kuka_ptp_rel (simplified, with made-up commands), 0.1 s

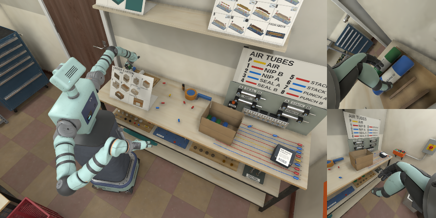R joints 59 78 -24 107 116 -80 78, 497 -232 430, 0 57 -82, 100 0 0, 32, tips 13 17 105, 18 62 106, 4 62 105. L joints 21 99 -87 58 129 -66 140, 83 786 71, 6 -3 -100, 92 -38 7, 48, tips 12 -9 104, 18 -69 105, 4 -70 105. Torso joints 318. Base. Camera 708 -717 1323, -12 62 -77, 99 15 -4

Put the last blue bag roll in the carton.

R: GRIP(31.9)
L: PTP_REL {A1 -0.41, A2 -1.79, A3 0.01, A4 -1.63, A5 -0.11, A6 0.54, A7 -0.17}
